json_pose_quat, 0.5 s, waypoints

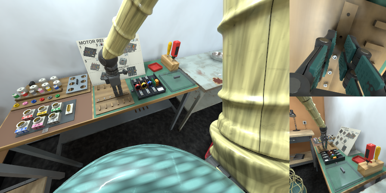R 592 52 40, 1 0 -100, -99 -15 -1, 17. Camera 127 -18 482, 66 -15 -74, -22 -98 0
{"arm": {"position": [0.592, 0.052, 0.040], "rotation": [0.004, -0.759, 0.651, -0.004], "gripper": 0.017}}

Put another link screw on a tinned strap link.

{"arm": {"position": [0.592, 0.052, 0.033], "rotation": [0.004, -0.758, 0.653, -0.004], "gripper": 0.000}}
